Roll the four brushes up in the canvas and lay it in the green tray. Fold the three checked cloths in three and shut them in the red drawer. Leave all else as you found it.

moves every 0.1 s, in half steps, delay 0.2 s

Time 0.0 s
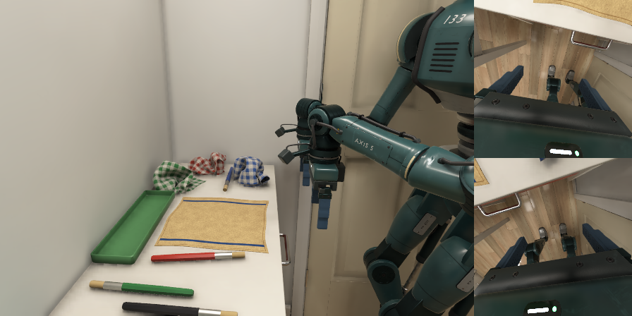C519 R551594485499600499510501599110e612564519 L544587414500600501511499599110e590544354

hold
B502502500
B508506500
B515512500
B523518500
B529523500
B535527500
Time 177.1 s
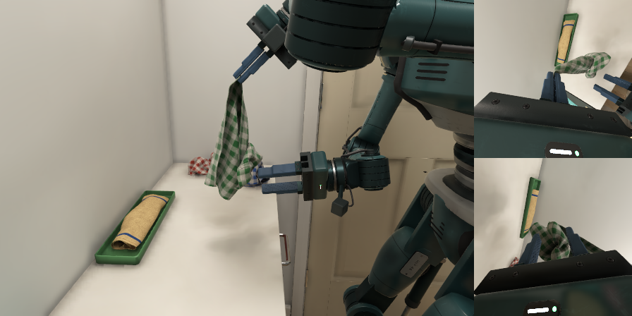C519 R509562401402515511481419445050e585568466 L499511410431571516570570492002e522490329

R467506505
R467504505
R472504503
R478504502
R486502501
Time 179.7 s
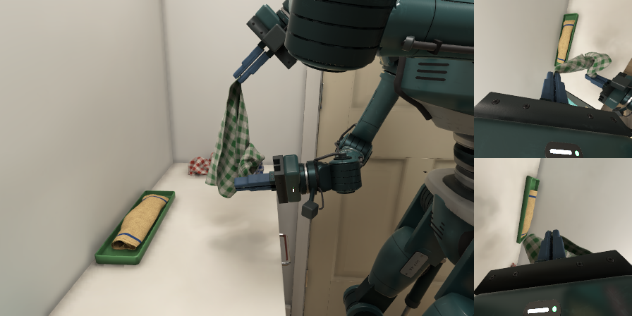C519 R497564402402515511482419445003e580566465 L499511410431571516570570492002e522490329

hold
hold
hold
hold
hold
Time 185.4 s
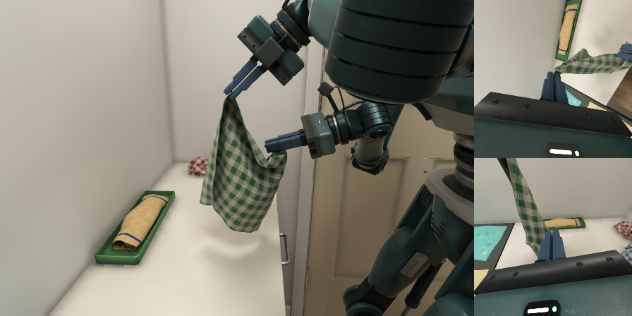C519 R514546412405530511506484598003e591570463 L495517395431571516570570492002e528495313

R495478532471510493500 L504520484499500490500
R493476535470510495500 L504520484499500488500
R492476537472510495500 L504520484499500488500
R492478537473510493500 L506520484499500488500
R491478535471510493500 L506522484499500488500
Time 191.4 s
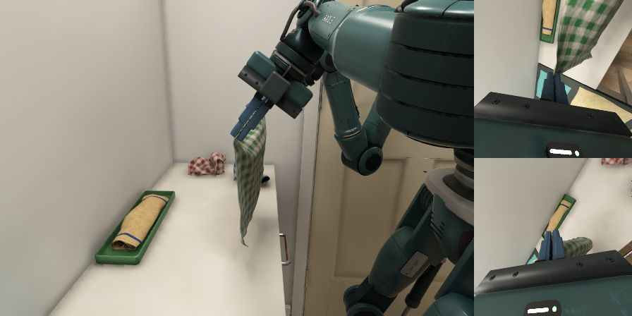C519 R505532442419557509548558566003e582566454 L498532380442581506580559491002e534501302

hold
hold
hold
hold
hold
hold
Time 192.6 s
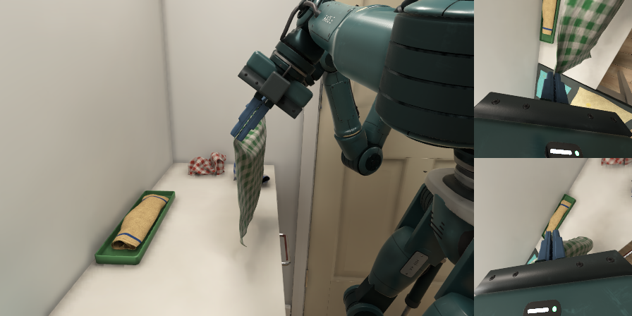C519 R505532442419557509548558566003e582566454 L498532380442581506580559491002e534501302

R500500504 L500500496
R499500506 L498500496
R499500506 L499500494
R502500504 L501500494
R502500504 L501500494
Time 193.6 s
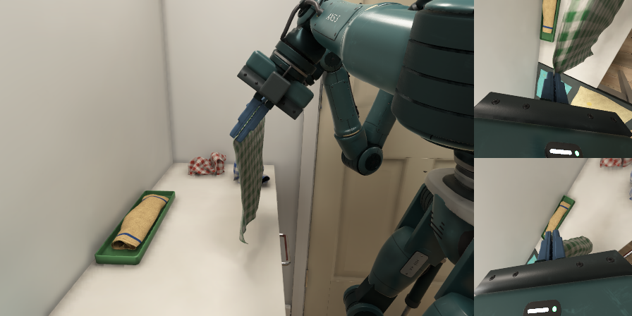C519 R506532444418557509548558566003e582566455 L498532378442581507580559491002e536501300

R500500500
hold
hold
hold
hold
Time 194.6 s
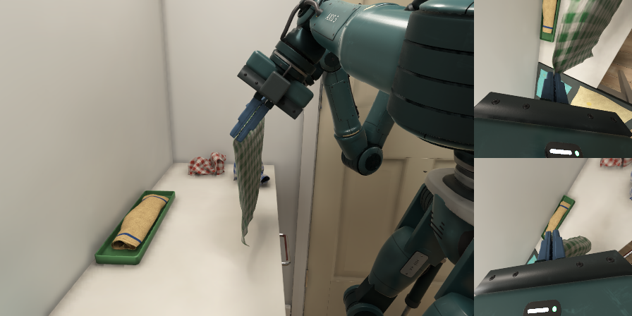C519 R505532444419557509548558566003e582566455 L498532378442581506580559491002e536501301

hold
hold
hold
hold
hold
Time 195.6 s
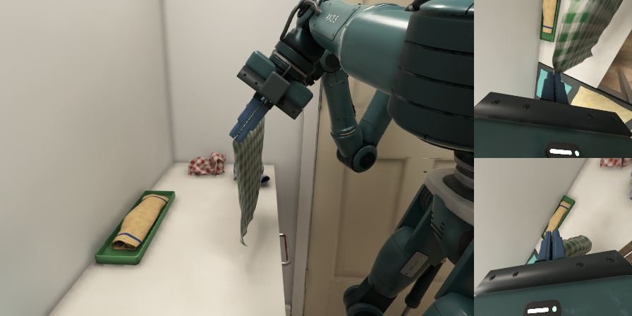C519 R505532444418557509548558566003e579565462 L498532378442581507580559491002e536501301

R500500502e467464577
Re467460573
R498498500500500500500e467454567
Re470450563
R500500502e472446562
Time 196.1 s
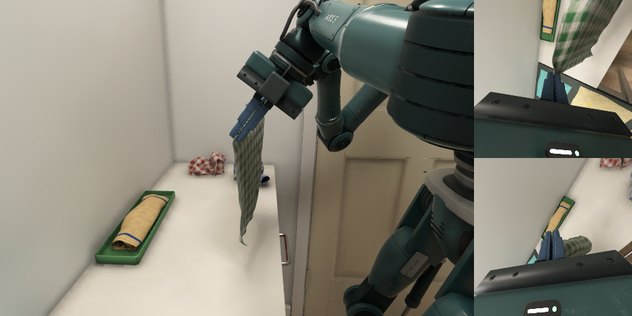C519 R505532444419557509548558566003e570557484 L498532378442581507580559491002e536501301

R500500502e474442558
Re475440552
Re476436546
R500498500500500502500e478434544
Re478432536
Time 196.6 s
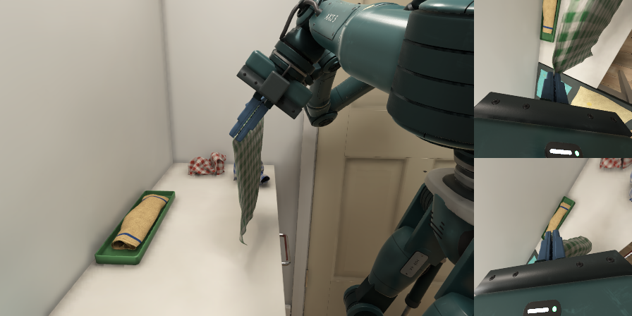C519 R505532444419558509548557566003e562541500 L498532379442581507580559491002e536501301

Re481432532
Re481430526
Re484430523
Re486434517 L502500498
R504502498499500494500 L508502499498500498500
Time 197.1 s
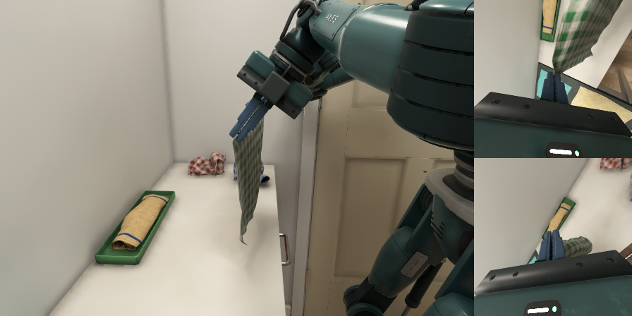C519 R505532444418557509548558566003e556523510 L498532378442581507580559491002e536501301

R512506497497500488500e494484497 L516506498498500496500
R522512496498500480500 L526510497499498494500
R531516495497500474500 L534514497499498492500
R533520493495500469500 L538516498499500490500
R533524493497500470500 L538520498499500488500
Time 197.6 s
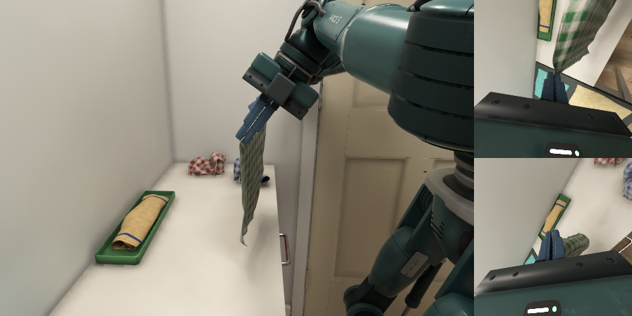C519 R508534444424564509553554565003e554513512 L501533378444583506582556491002e536501300

R527530495497500472500 L530526497499500488500
R516534498496500478500 L518532498499500490500
R494534501497500486500 L496534502
R474534503501500492500 L474534503500500498500
R461534504500500496500 L461534504
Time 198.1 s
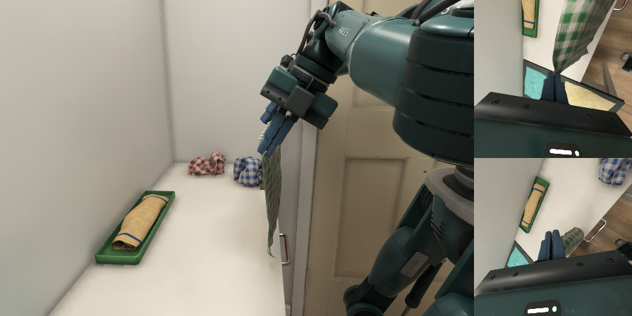C519 R516541442443582506566541563003e554516511 L510539377452588505587548490002e537504300

R457532506500500496500e502502502 L457532504
R455532508 L455532504
R455532506 L455532504500500502500
R457534506 L455532504500500504500
R457534506 L455534504
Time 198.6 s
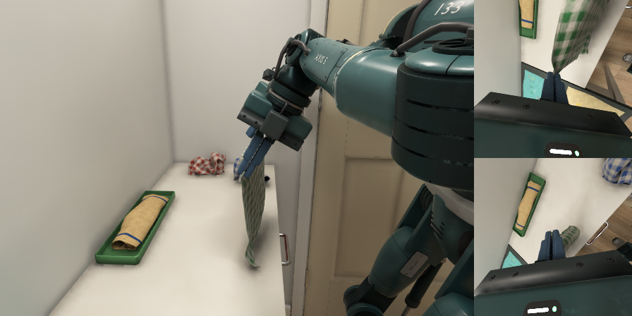C519 R506550444448585506568537563003e554518510 L500549379453588505588547491002e537508301

R455532506 L457534506502500502500
R457534506 L457534504502500504500
R459534506 L457534504
R459534504 L457534504
R459536506e493504489 L459536504500500502500
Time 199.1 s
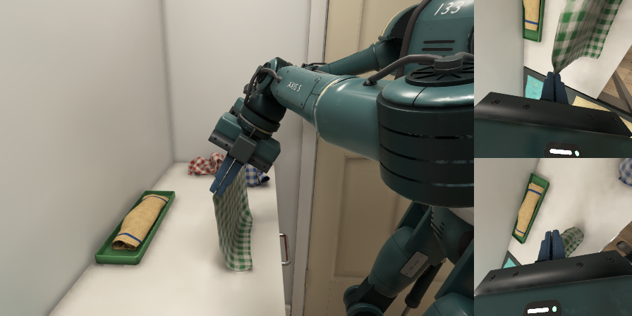C519 R493560445448585506568537563003e554521508 L488558380451587506586550491002e536512304

R459536506 L459536504e493508515
R457534506 L459536504500500502500
R459536506 L458536502500500504500
R459538504 L458536502
R459536504 L460536502500500502500
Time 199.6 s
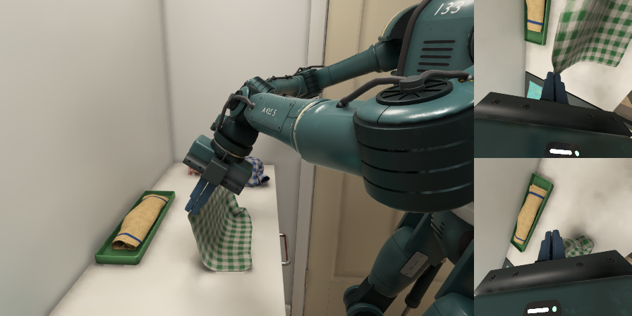C519 R482570446448585506568537563003e552524505 L476568381449586506586551491002e534515309

R461536506 L461538504500500502500
R461536506 L461538504
R461538506500498502500 L460538502500500502500
R461538504 L462538502
R463538507 L462538502500500502500
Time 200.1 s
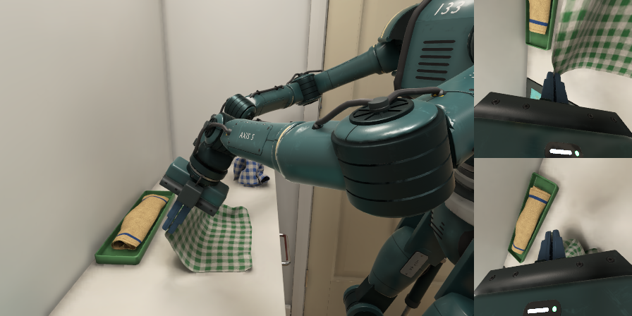C519 R470580448448585506568537563003e550527498 L464579383448585506584553491002e532520315

R463538507 L462538502
R463536505502500502500e487504469 L464538503
R467532505e487502469 L468534503
R475524506e490502475 L474524502
R484518504 L482516500500500502500
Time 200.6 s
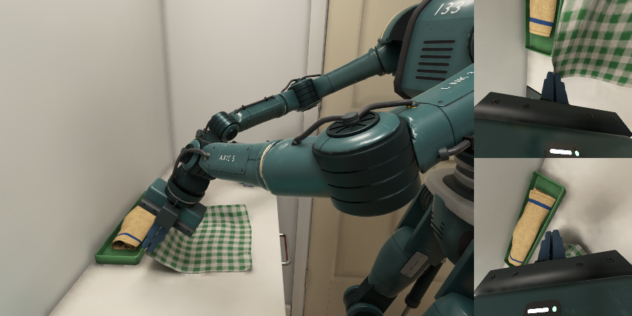C519 R460591449447584506567538564003e547530490 L454589384447584506584554491002e530524324

L492508499
R498500502
hold
R500500502
hold
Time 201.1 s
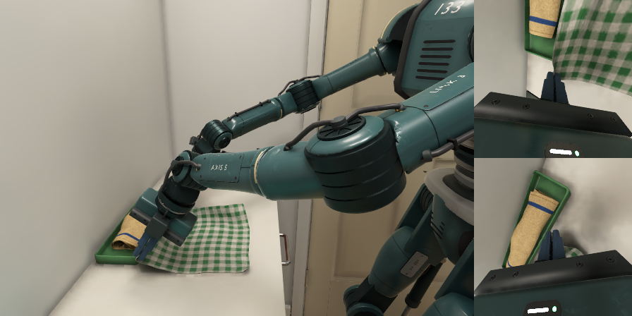C519 R456595449446584506567538564003e546530486 L450593384446584507583555491002e529526328

R500500500
hold
R500500500500500500532 L500500498500498500532
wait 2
L500500502
hold
L500500502
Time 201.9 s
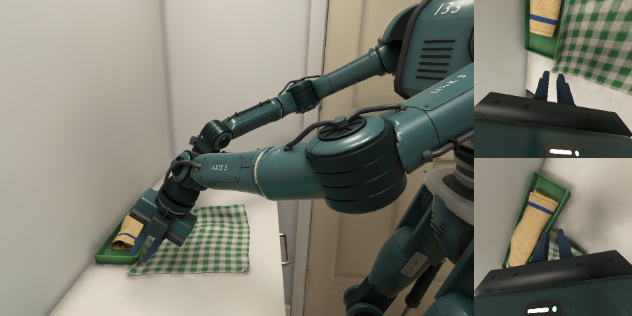C519 R456595449446584506567538564023e545530486 L450593384446584506583555491020e529526328

hold
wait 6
L502502500
hold
hold
hold
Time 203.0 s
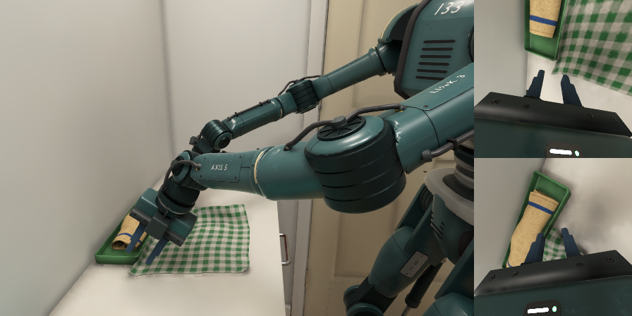C519 R456595449446584506567538564035e545530486 L450593384446584506583555491034e529526328

R504490500498502498500 L502490500500500498500
R510478501498504496500 L508478501500500496500
R514464499496506496500 L512464501499500494500
R518460500495508493500 L518458500499500492500
R524466500493514489500 L528464501497500488500
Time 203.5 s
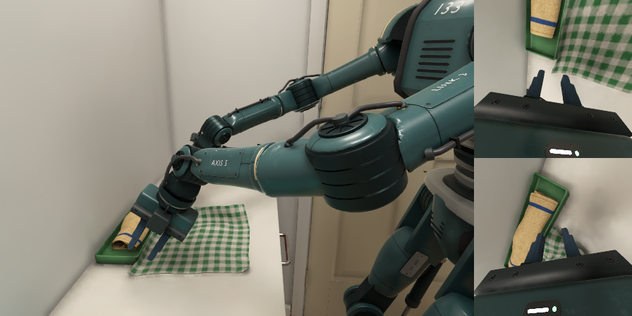C519 R457592449448585506569538562035e546529487 L451590384448585506584553491034e529525327

R532474501491520485500 L538476502498500484500
R536484499489522485500 L542486504498500484500e499484488
R538494502489524485500 L546494504498500484500e499486490
R540498502490524483500 L550496505498500482500
R540498502490524483500 L550496503500500482500
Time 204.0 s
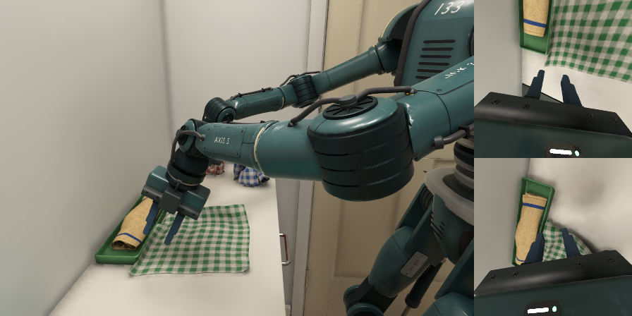C519 R465584449459591507582534547035e546527491 L460583385459591504590541490034e528520323

R540498500492524483500e501498506 L550496503500500482500
R540498500492524483500e503498508 L550498503498500482500
R538496500490524483500e505502509 L548498505498500482500
R540498502490524483500e507504509 L550498505498500482500
R540500500491524485500 L550500503498500482500
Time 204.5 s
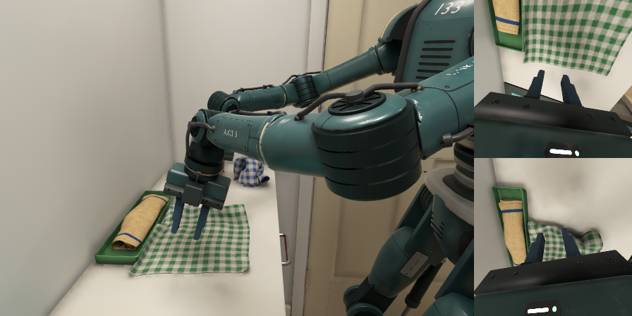C519 R476583450476597506595522523035e547527493 L474582386475597503596525489034e529519321

R540504498491524485500 L550504503498500482500
R542514500492522483500 L552516503498500484500
R544524502493520485500 L552526503499500486500
R542532502497516488500 L550536501499500486500
R538534500499514488500 L546538500499500488500
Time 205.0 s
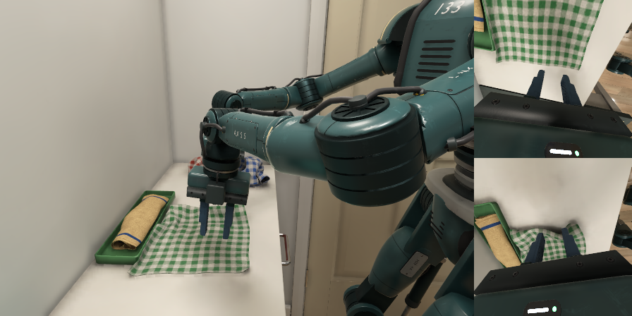C519 R488585450492600501600508500035e550530496 L489584387491600501599509489034e530520320

R528528501499512490500 L536532501499500492500
R520520500499508494500 L524522500499500494500
R510510501 L512512499
hold
R500500500500500500500 L500500500
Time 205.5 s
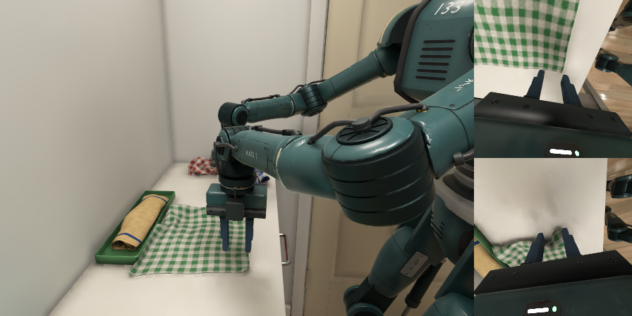C519 R496592450500600500599500489035e554534497 L498592387500600500599500489034e532525320

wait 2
R502504496 L498504500
R509508493 L498510500
R513514487 L498516502
R513518485 L496518502
R514524481 L496522502
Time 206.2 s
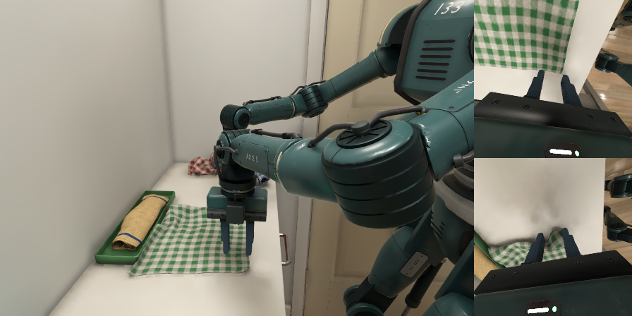C519 R498593449500600500599500489035e554535497 L498594387500600500599500489034e532525320

R512526481 L496526500
R506526484 L498526500
R503526486e499504492 L500524502
R501520488 L498520500
R501512494 L498514500
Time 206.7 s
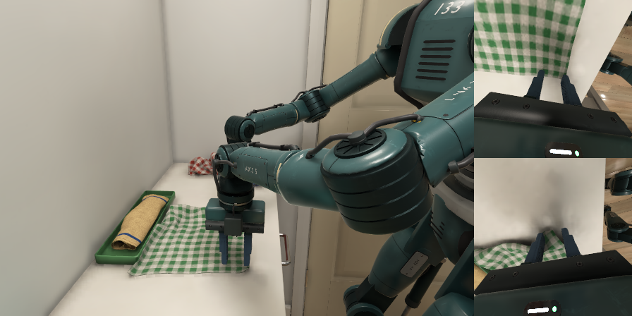C519 R500600444500600500599500489035e555539494 L497600387500600500599500489034e533528322

R500508496 L500508500
hold
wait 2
R500502502 L500502500
R500506500 L500506500
R500510500 L500510500
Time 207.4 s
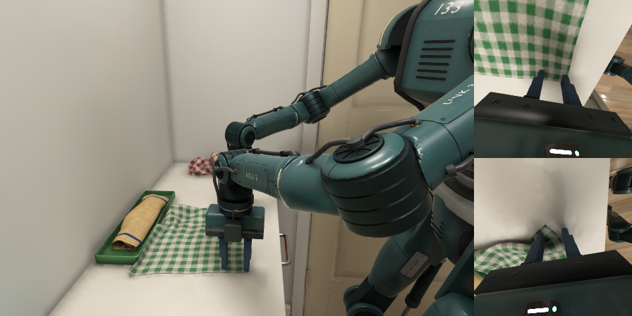C519 R500603443500600500599500489035e555539493 L497603387500600500599500489034e533529323

R500508500 L500508500
R500506500 L500508500
R500508500
hold
hold
R500508504500500498492 L500508500500500500492
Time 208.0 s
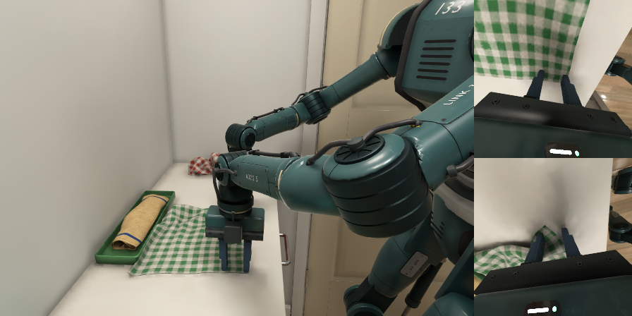C519 R500604443500600500599500489034e555540492 L497604387500600500599500489034e533530323

R499506508 L500506500
R501506512 L500506500500500500492
R503506514500500498492 L500506498500500500492
R500506516 L500506498498500500492
R501508514500500498492 L500506498498498500492
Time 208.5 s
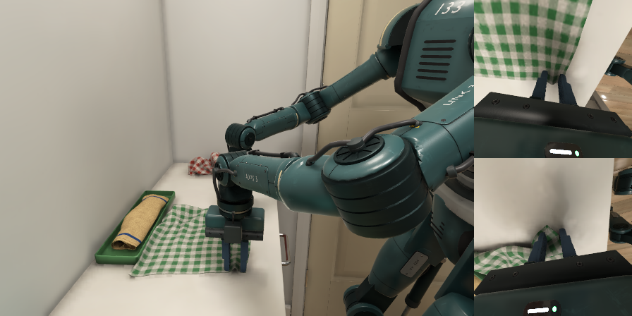C519 R500604444500600500599500489022e555540493 L497604387500600501599501489018e533530323

R501506510 L500506498500498498494
R503506506500502498496 L502506498500500498496
R502508504 L502506498498500500497
R502508502500500500497
L500506500500500500497
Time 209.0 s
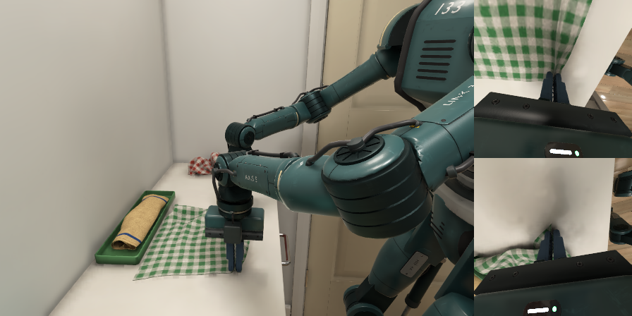C519 R500604446500600500599500488005e556539495 L497604387500600501599500489003e533530323

R502506502
hold
hold
R502492502 L500492498
R502478504502500500500 L496476498500500502500
R500458504502500504500 L492458499500500504500
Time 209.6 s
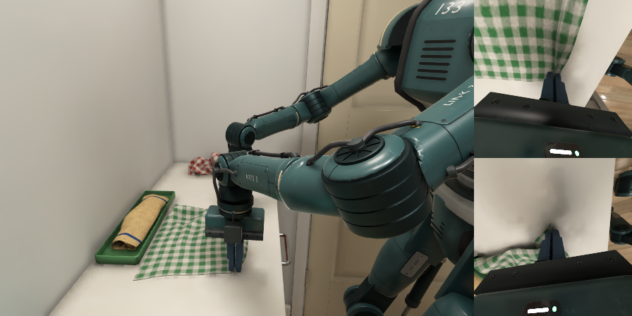C519 R500604447500600500599500489002e556540495 L497604387500600500599501489002e533530323

R502444504501500506500 L490446499499500506500
R500438504501500506500 L486440499499500506500
R495436506501500506500 L484438498501502508500
R489436505501500512500 L482436500501500512500
R485436505502500518500e496474520 L480436500502500518500
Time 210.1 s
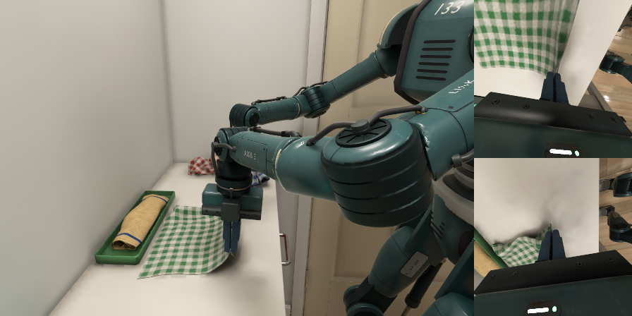C519 R500590448495600501599505489002e557536499 L495590387495600500599505489002e532525320

R480436502502500520500 L476436504502500520500
R476436502502500520500 L476436504502500520500
R474436503504500520500 L476436504502500522500
R476436504504500522500 L476436502502500522500
R474434502502500522500 L474436502502500522500
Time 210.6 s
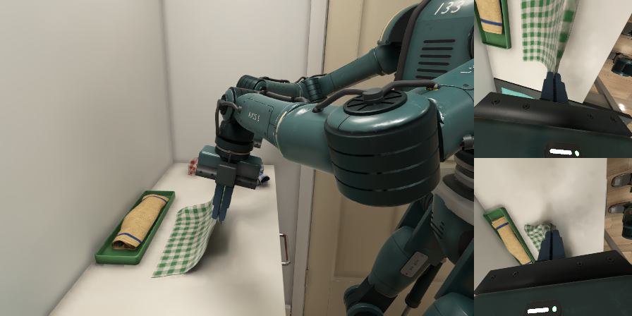C519 R495572449477597503597523489002e555530503 L488572387477597502597523489002e530518316

R474438503502498520500 L474436503502500522500e495470491
R472438503504498520500 L471438505502500520500
R470436503504500522500e489474505 L469438505502500520500
R468436503502500522500e489472505 L468438503504500522500
R468438503502500520500e490474503 L468438503504500522500
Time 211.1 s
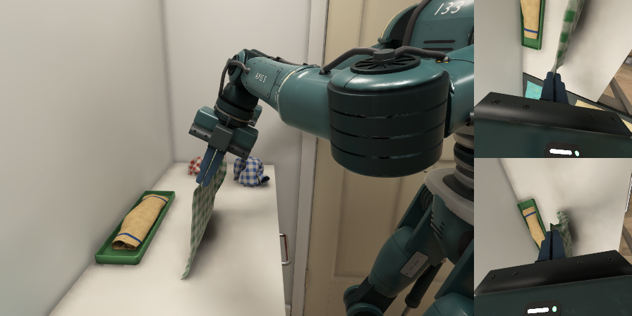C519 R488555450458591505590542491002e553525505 L481555388458591504590542490002e529511314

R470442503502500520500 L470442503502500518500
R472446501502500518500 L472446503500500518500
R478458502501500514500 L478458504501500514500
R486474503501500510500 L486472503501500510500
R492486501 L492486501
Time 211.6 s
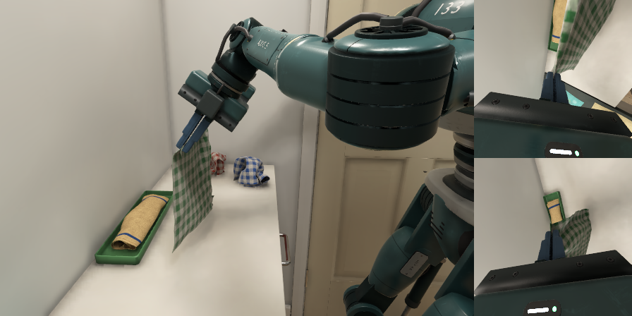C519 R479539450442581507581558491002e550518506 L473538389442581506580559491002e528505314

hold
hold
hold
hold
hold
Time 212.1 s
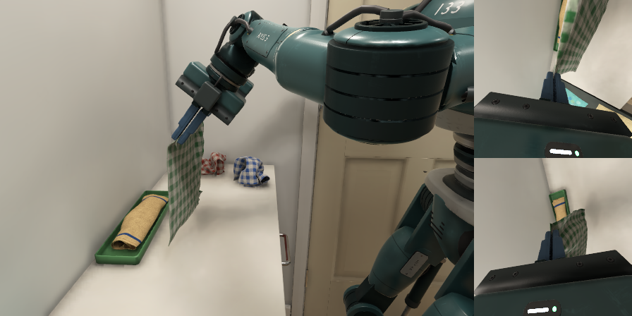C519 R478536451439579507579561492002e550517505 L471536389439579506579561491002e528504314

hold
hold
hold
hold
hold
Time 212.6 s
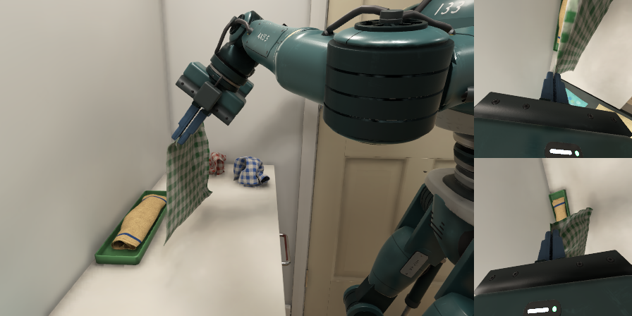C519 R478536450440579507579561492002e550517505 L471536389439579506579561491002e528504314

hold
hold
hold
hold
hold
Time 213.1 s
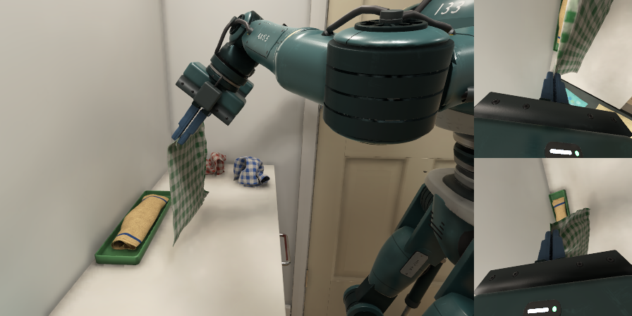C519 R478536451440579507579561492002e550517505 L471536389439579506579561491002e528504314

hold
hold
hold
hold
hold
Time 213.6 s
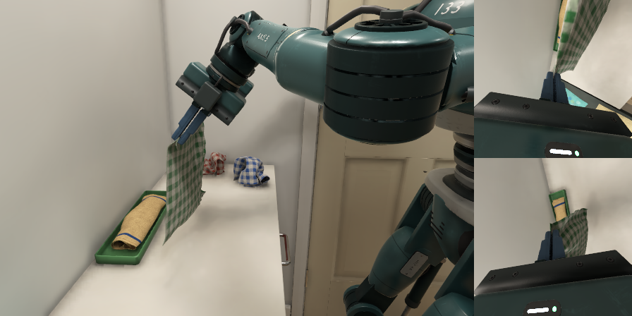C519 R478536451440579507579561492002e550517505 L471536389439579506579561491002e528504314

hold
hold
hold
hold
hold
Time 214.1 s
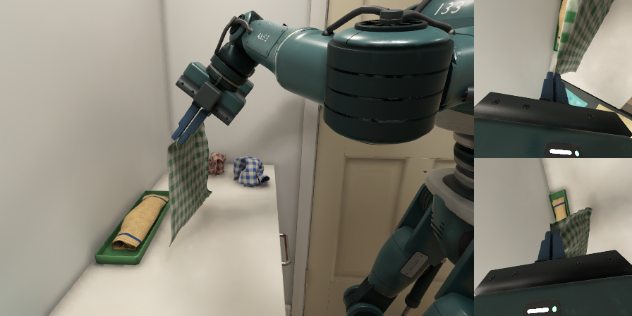C519 R478536451440579507579561492002e550517505 L471536389439579506579561491002e528504314

hold
hold
hold
hold
hold
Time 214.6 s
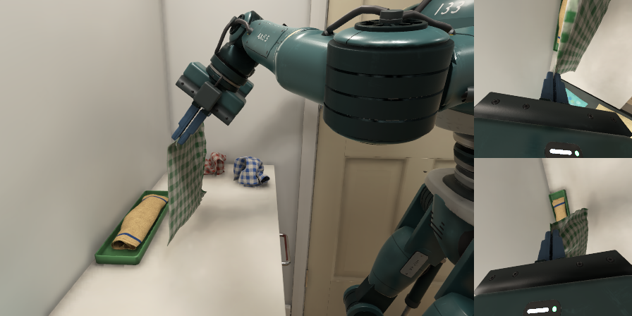C519 R478536451440579507579561492002e550517505 L471536389439579506579561491002e528504314

hold
hold
hold
hold
hold
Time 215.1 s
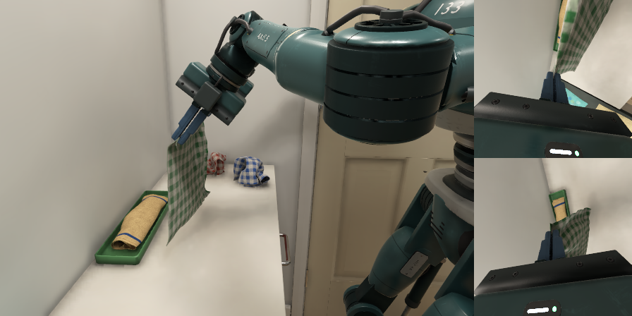C519 R478536451440579507579561492002e550517505 L471536389439579506579561491002e528504314

hold
hold
hold
hold
hold
